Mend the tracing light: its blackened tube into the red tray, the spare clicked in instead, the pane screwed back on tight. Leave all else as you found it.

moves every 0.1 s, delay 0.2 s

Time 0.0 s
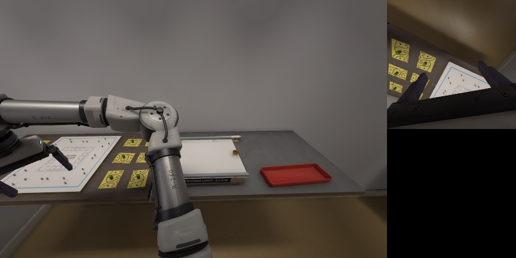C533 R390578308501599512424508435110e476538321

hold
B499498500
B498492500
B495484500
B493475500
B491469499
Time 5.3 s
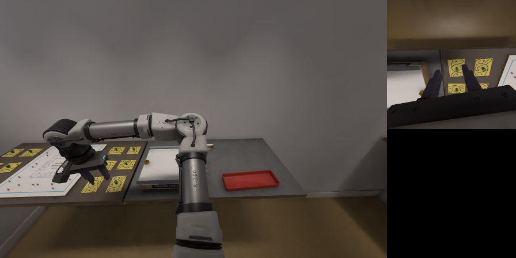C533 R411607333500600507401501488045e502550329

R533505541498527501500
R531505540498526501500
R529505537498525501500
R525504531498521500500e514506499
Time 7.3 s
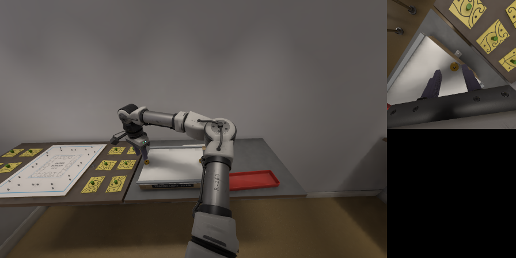C533 R436612365500600500417500556045e518554328

R503535511500497500500
R503531509500498500500
R502520506500499500460
R501510502500499500460
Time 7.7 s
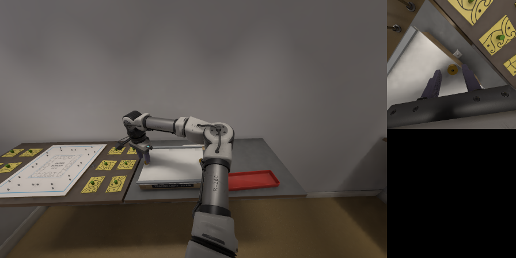C533 R437624368500600500415500553045e518560330

R500503501501499500460
hold
R500499500500500500467
hold
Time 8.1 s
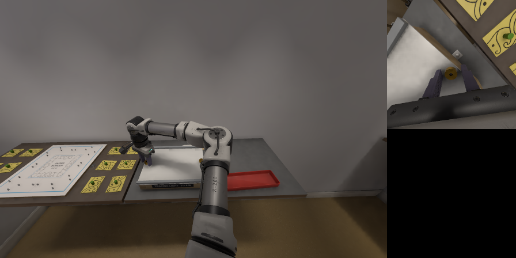C533 R437627369500600500414500552027e518562330

R499499501500497500500
R499499501500476500500
R499499501500452500500
R499499501500439501500
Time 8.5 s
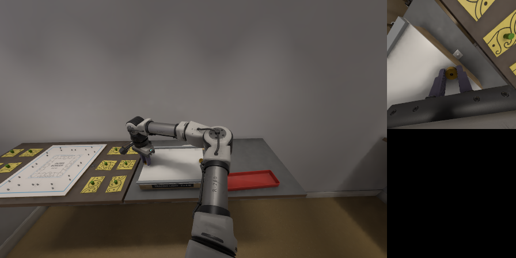C533 R437627369500600500412500548024e518562330

R499499501500437501500
R499499501500436501500
R499499501501436501500
R498499501500436501500
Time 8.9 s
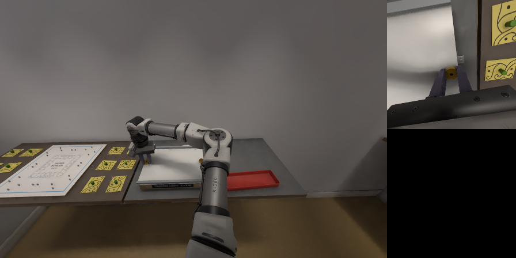C533 R437627369501600500410500456023e518565331

R498499501500436501500
R498499501500436501500
R498499501500436501500
R498499501500436501500
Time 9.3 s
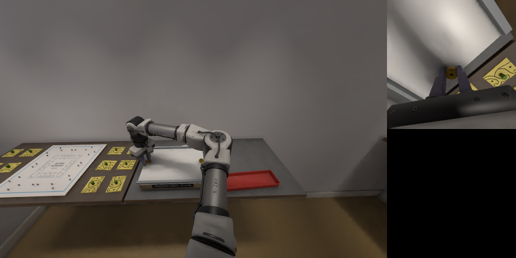C533 R437627369501600500467500405023e518567331

R498499500500436501500
R498499500500436501500
R498499500499436501500
R498499500499436501500
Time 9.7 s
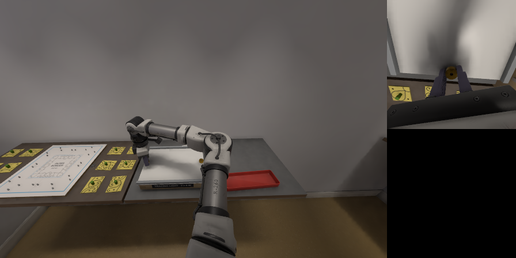C533 R437627369501600501563500422023e519569331

R498499500499436501500
R499499500500436501500
R499499500500436500500
R499499500500436500500
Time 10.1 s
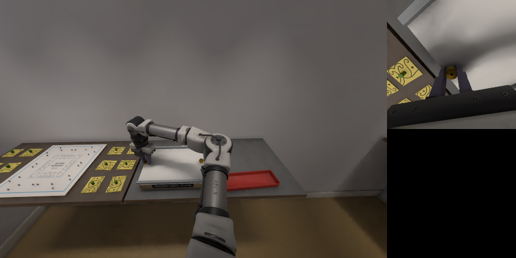C533 R437627369500600500599500489023e519570331

R499499500500440500512e501507500
R499499500500461500500
hold
hold
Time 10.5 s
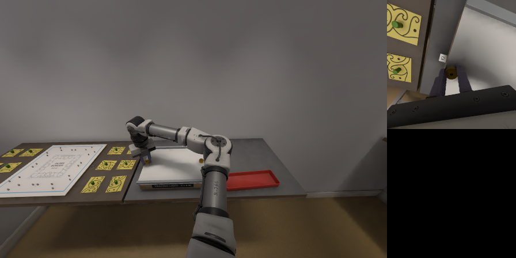C533 R437627369500600500573500568023e519573331

R500500500500500500500
hold
R500500500500504500500
R500500500500525500500
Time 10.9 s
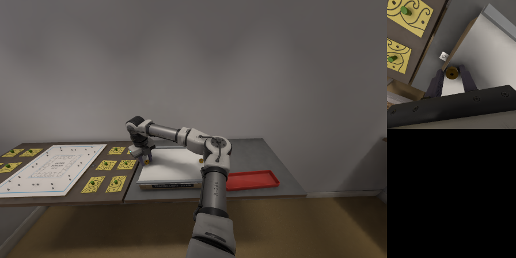C533 R437627369500600500569500572035e519573331

R500500500500548500500
R500500500500561500500
R500500500500563500500
R500500500500563500500
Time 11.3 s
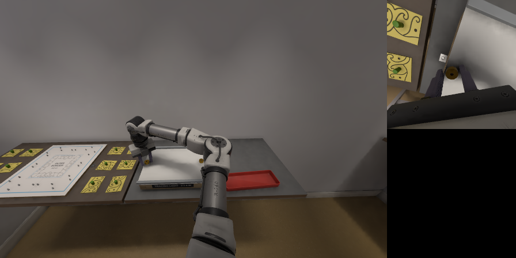C533 R437627369500600500594500535035e519572331

R500500500500563500500
R500500500500563500500
R500500500500564501500
R500500500500564501500
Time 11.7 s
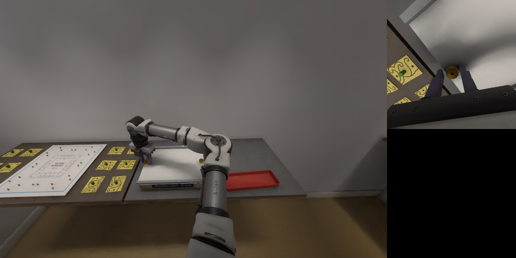C533 R437627369500600500586500449035e519570331

R500500500500563500500
R500500500499563500500
R500500500499563500500e499498500
R500500500500564500500
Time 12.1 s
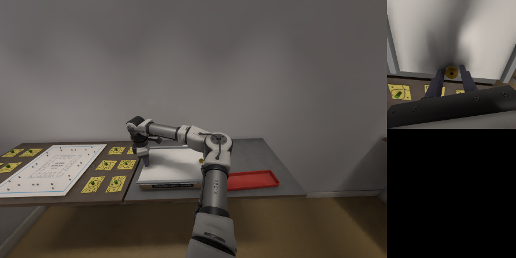C533 R437627369500600500514500401035e519568331

R500500500500563500500
R500499500500563500500
R500500500500563500500
R500500500500563500500
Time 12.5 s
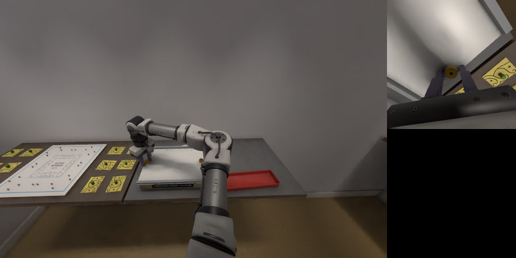C533 R437627369500600500431500428035e519566331

R500500499500563500500
R500500500499564500500
R500500500499564500500e498496500
R500500500500563500500
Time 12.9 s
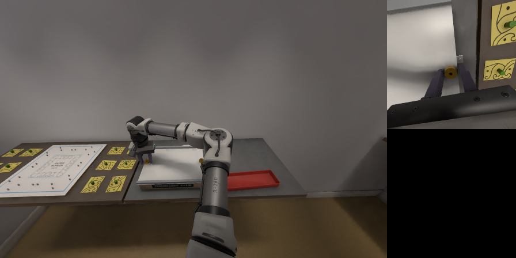C533 R437627369500600501400500509035e518562330

R500500500500563500500
R500500500500563500500
R500500500499559500465
R499500500499539500500
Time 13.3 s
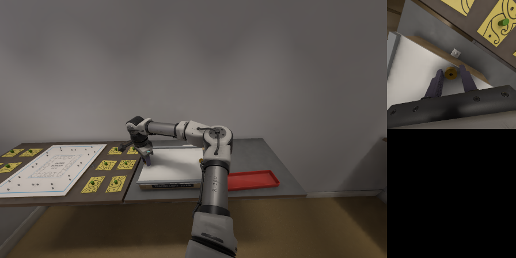C533 R437627369499600500445499584035e518560330

hold
R500500500
hold
hold
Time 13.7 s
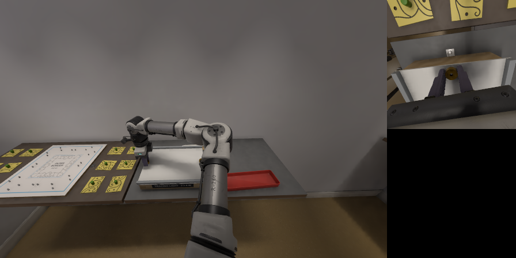C533 R437627369500600500488500599024e517558330

R500500500500496500500
R500500500500475500500
R500500500501452500500
R500500501501440500500
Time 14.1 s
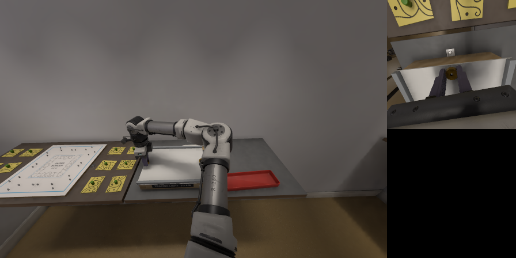C533 R437627369500600500483500598023e517559330

R500500501501437500500
R500500502501437500500
R500500502501437501500
R500500502501437501500
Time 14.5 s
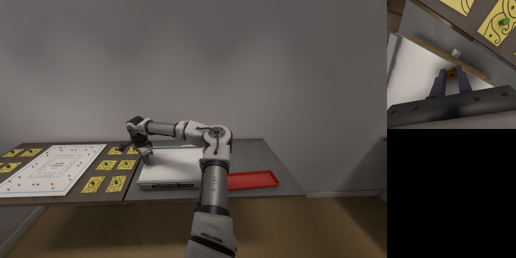C533 R437627369500600500410500543023e518562330

R499500502501436501500
R499500502500436501500
R498500502500436501500
R498500502500437501500
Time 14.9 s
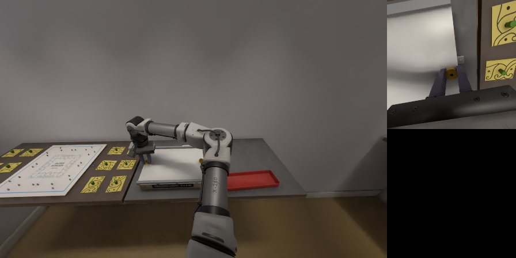C533 R438627369501600500410500456023e518565331

R498500502500437501500
R498500502500437501500
R497500501500436502500e501510501
R497500501500436502500
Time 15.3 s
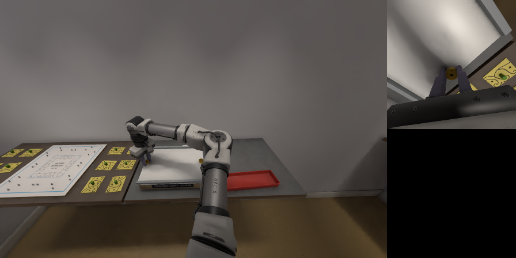C533 R438627369501600500478500402023e519567331

R497500500500436501500
R497500500500437501500
R497500500500437501500
R497500499500436501500
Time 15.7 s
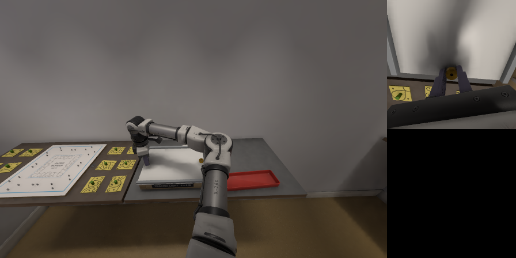C533 R438627369500600501563500422023e519569331

R498500499499436501500
R498500499499436500500
R498500499500436500500
R499500499500436500500
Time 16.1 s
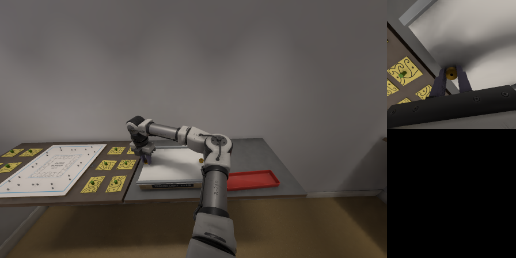C533 R437627369500600500599500490023e519571331

R499500499500441500500
R500500499500462500500
R500500499500484500500
hold
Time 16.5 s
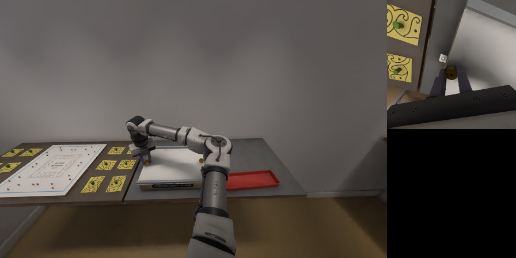C533 R437627369500600500571500570023e519572331

hold
R500500499500501500512
hold
hold
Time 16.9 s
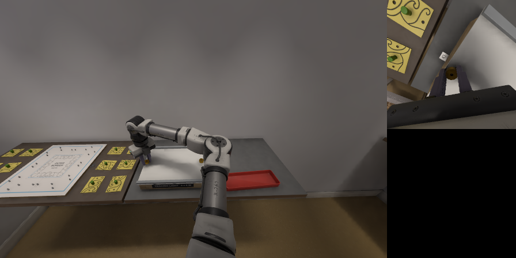C533 R437627369500600500569500572023e519572331

hold
R500500500500504500500
R500500500500525500500
R500500500500548500500
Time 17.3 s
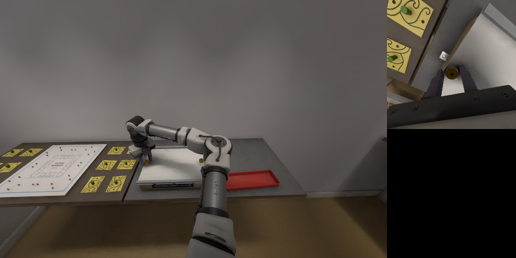C533 R437627369500600500570500572035e519572331

R500499500500561500500e500500500
R500500500500563500500
R500500500500563500500
R500500500500563500500
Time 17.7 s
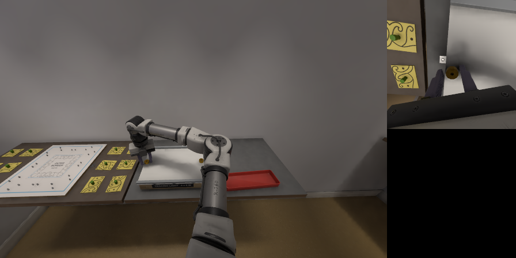C533 R437626369500600500599500513035e519571331

R500500500500563500500
R500500500499564500500
R500500500500564501500
R500500500500563500500
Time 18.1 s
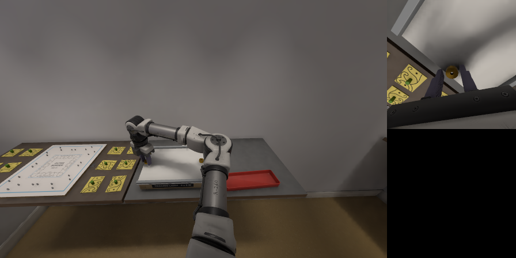C533 R437627369500600500572500431035e518569331

R500500500500563500500
R500500500500563500500
R500500500500563500500e500499500
R500500500500563500500
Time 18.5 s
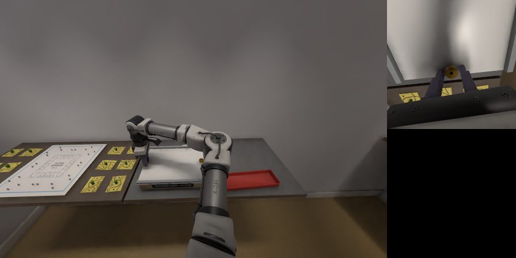C533 R437627369500600500480500402035e519567331

R500500500500564500500
R500500500500564500500
R500499500500563500500
R500500500500563500500
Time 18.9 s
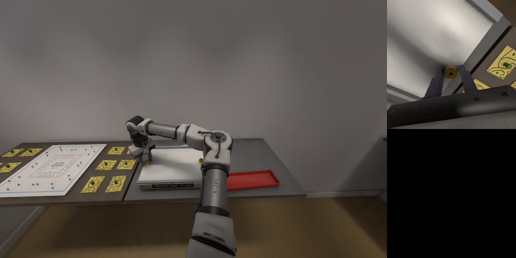C533 R437627369500600500416500445035e519565331

R500500500500563500500
R500500500500563500500
R500500500499563500500
R500500500499564500500
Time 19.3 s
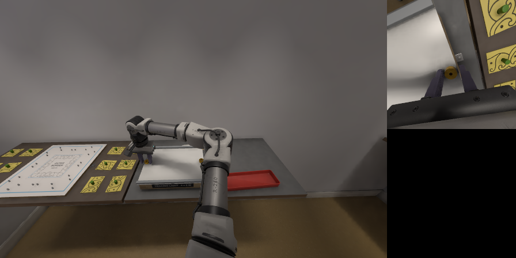C533 R437626369500600501405500531035e518562330

R500500500500564500500
R500500500500559500465
R500500500500538500500
hold
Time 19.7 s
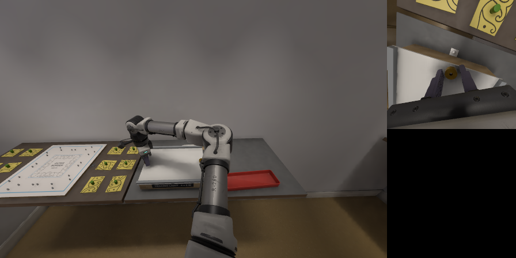C533 R437627369500600500474500597035e518558329

R500500500500503500500
hold
hold
R500500500500495500500
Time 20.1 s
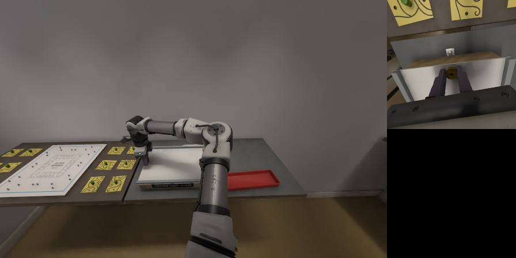C533 R437627369500600500488500599024e517557329

R500500500500475500500
R500500500500452500500
R500500500500440500500e503513502
R500500501500437500500
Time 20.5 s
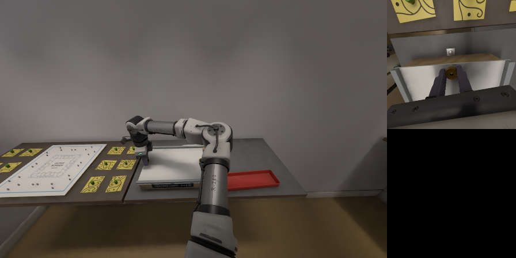C533 R437627369500600500466500594024e518559330

R499500501500437500500
R499500501500436501500
R499500501500436501500
R499500501501437501500
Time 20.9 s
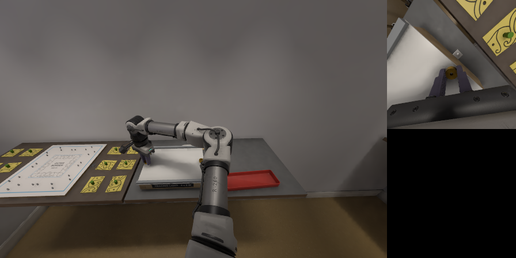C533 R437627369500600500405500533023e518563330

R499500501501437501500
R499500501500437501500
R499500501500436501500
R499500501500436501500
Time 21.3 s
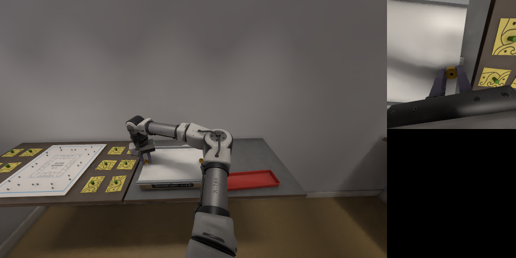C533 R437626369500600500422500437023e519566331

R498500501500437501500
R498500501500437501500
R498500500500437501500
R499500500500436501500
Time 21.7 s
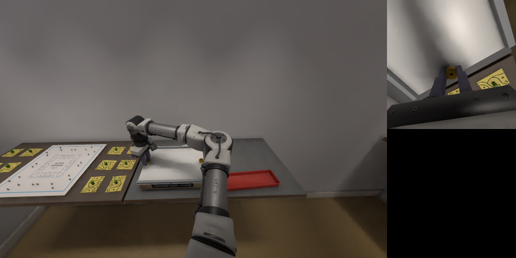C533 R437626369500600500501500400023e519568331

R499500500500436501500
R499500500500436501500
R498500500500437500500
R499500500500437500500
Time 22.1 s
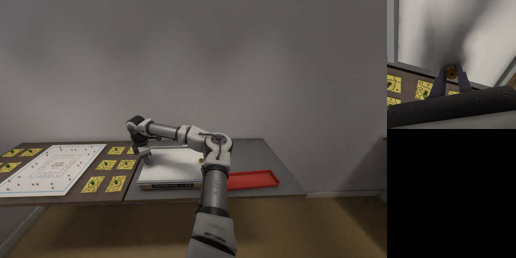C533 R437626369500600500579500438023e519569331

R499500500500437501500
R499500500500436501500
R499500500500436500500
R499500500500441500512
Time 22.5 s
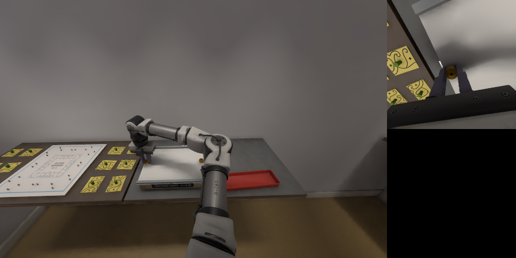C533 R437626369500600500599500512023e519571331

R499500500500462501500
R499500500500484501500
hold
R500500500500504500500
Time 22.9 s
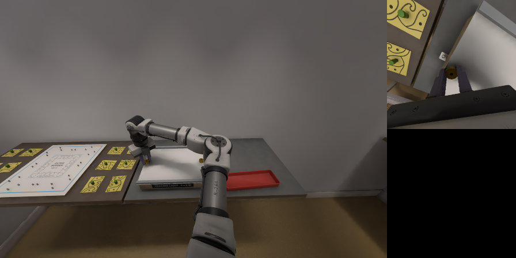C533 R437626369500600500570500571033e519572331

R501500500500526500500
R501500500500548500500e501501500
R500500500499561500500
R500500500499563500500
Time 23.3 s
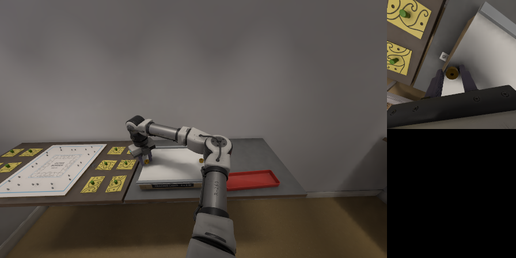C533 R437626369500600501589500545035e519572331

R500500500500563500500
R500500500500563500500
R500500500500563500500
R500500500499564500500
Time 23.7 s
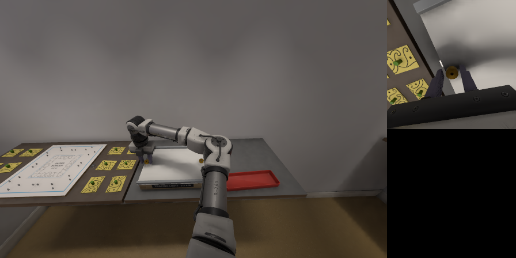C533 R437627369500600500595501469035e519571331

R500500500499564500500
R500500500500563500500
R500500500500563500500
R500500500500563500500
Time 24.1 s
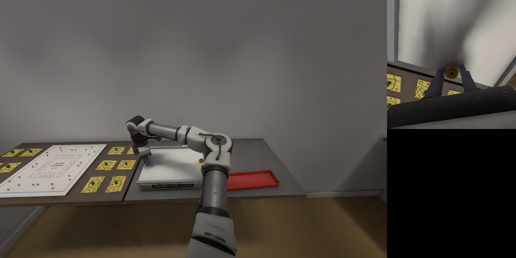C533 R437627369500600500524500403035e519568331

R500500500500563500500e499498500
R500500500500563500500
R500500500499564500500
R500499500499564500500
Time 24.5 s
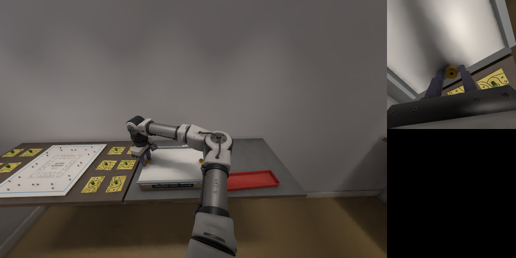C533 R437627369500600500449500414035e519567331

R499499500500563500500
R500500500500563499500
R500501500500563500500
R500500500500563500500
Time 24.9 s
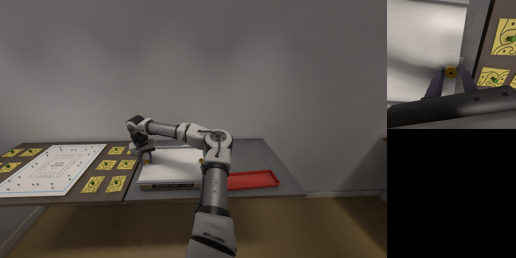C533 R437626369500600500401500487035e518564330

R500500500500563500500
R500500500499564500500
R500500500500564500500e499494499
R500500500500559500465
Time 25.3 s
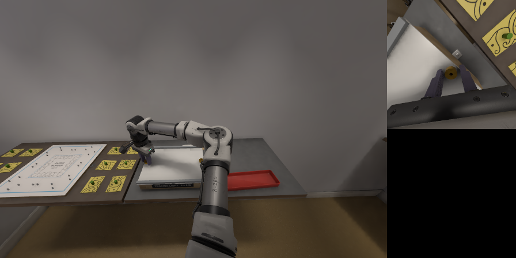C533 R437626369500600500428499569035e518560330

R500500500500538500500
hold
R500500500500503500500
hold
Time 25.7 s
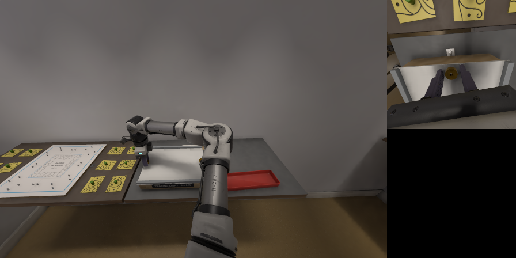C533 R437626369500600500487500599035e518558330

hold
hold
hold
R500500500500475500500
R500500500500450500500
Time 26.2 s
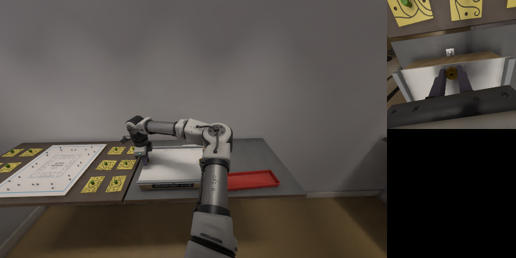C533 R437626369500600500488500599024e518558330

R500500501500437500500
R500500501500437500500
R500500501500437500500
R500500501500437500500
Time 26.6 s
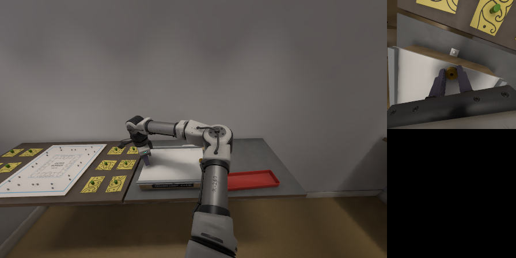C533 R437626369500600500429500570024e518561330

R499500502501437500500
R499500502501437501500
R499500502501436501500
R499500502501436501500
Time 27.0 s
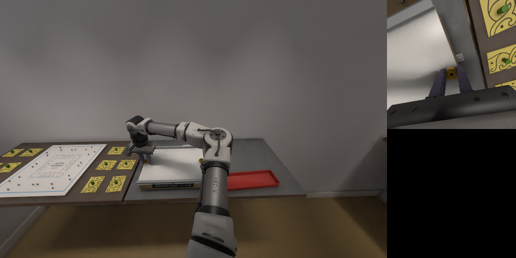C533 R437626369500600500403500477024e518564331

R498500502500436501500
R498500501500437501500
R498500501501437501500
R498500501501437501500
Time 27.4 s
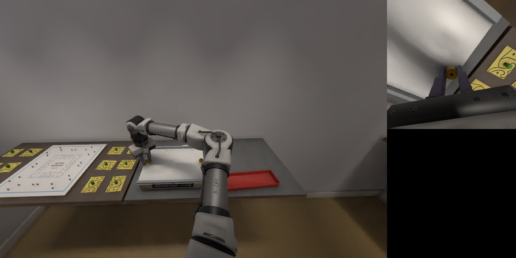C533 R438626369500600500448500415024e519567331

R498500501500436501500
R498500500500436501500
R498500500500436501500
R498500500500437501500
